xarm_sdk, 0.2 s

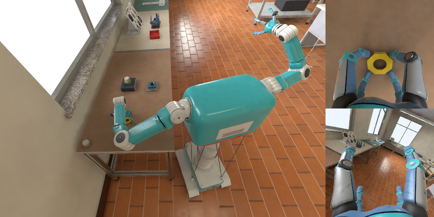R 438 -443 499, 100 0 -7, -3 -92 -39, 126, tips 0 -73 123, 72 0 123, 0 72 123, -72 0 123. L 282 586 13, 0 0 -100, 67 74 0, 61, tips 0 37 123, 37 0 123, 0 -37 123, -38 0 123. Base. Camera -437 425 957, 62 -11 -78, -25 -97 -6
right.set_servo_cartesian([438.1, -442.6, 499.4, -100.3, -66.7, -80.8])
right.set_gripper_position(850)
right.move_thumb(0.0, -72.6, 123.2)
right.move_index(72.4, 0.0, 123.3)
right.move_middle(0.0, 72.4, 123.3)
right.move_ring(-72.4, 0.0, 123.3)
left.set_servo_cartesian([282.1, 586.4, 12.6, 179.8, 0.1, 137.9])
left.set_gripper_position(410)
left.move_thumb(0.0, 37.1, 122.9)
left.move_index(37.3, 0.0, 123.1)
left.move_middle(0.0, -37.1, 123.0)
left.move_ring(-37.7, 0.0, 123.3)
base.move(0.0, 0.0, 0.0)

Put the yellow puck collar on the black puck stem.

right.move_index(72.3, 0.0, 123.3)
right.move_middle(0.0, 72.3, 123.3)
left.set_servo_cartesian([282.3, 586.5, 12.6, 179.7, 0.0, 137.8])
left.set_gripper_position(353)
left.move_thumb(0.0, 33.3, 122.9)
left.move_index(32.3, 0.0, 123.1)
left.move_middle(0.0, -32.1, 123.0)
left.move_ring(-33.5, 0.0, 123.3)
base.move(0.1, 0.1, 0.0)
